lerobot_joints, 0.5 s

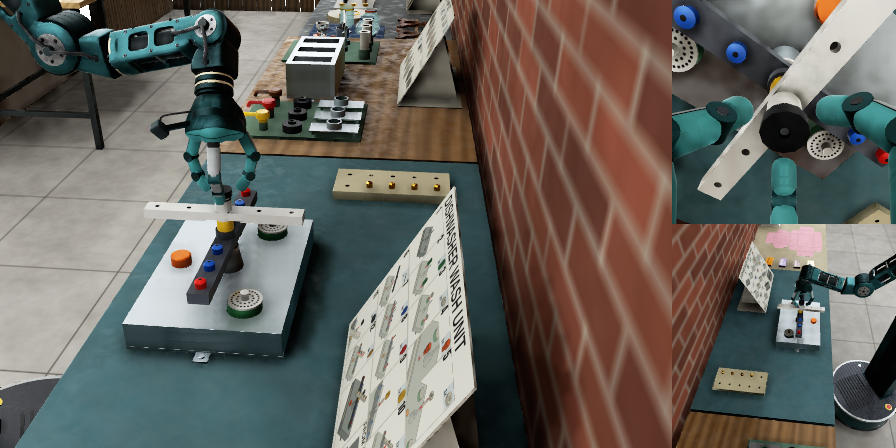R joints 31 34 69 -39 -92 -107, 469 -316 1003, 0 0 -100, 34 94 0, 48, tips 0 -32 153, 28 16 152, -28 16 152. Torso joints 840. Base. Camera 293 -1339 1504, 30 82 -49, 94 -35 0
{"j1.pos": 31.2, "j2.pos": 33.6, "j3.pos": 69.1, "j4.pos": -39.0, "j5.pos": -92.4, "j6.pos": -106.9, "grip.pos": 33, "thumb_x.pos": 0.0, "thumb_y.pos": -31.9, "thumb_z.pos": 152.5, "index_x.pos": 28.5, "index_y.pos": 16.4, "index_z.pos": 152.2, "middle_x.pos": -28.5, "middle_y.pos": 16.4, "middle_z.pos": 152.3, "t1.pos": 839.8, "forward.pos": 0.0, "left.pos": 0.0, "turn_left.pos": 0.0}

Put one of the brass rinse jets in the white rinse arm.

{"j1.pos": 29.5, "j2.pos": 32.3, "j3.pos": 79.1, "j4.pos": -36.8, "j5.pos": -93.4, "j6.pos": -119.9, "grip.pos": 33, "thumb_x.pos": 0.0, "thumb_y.pos": -32.1, "thumb_z.pos": 152.5, "index_x.pos": 29.1, "index_y.pos": 17.1, "index_z.pos": 152.1, "middle_x.pos": -27.6, "middle_y.pos": 16.5, "middle_z.pos": 152.8, "t1.pos": 839.7, "forward.pos": 0.0, "left.pos": 0.0, "turn_left.pos": 0.0}
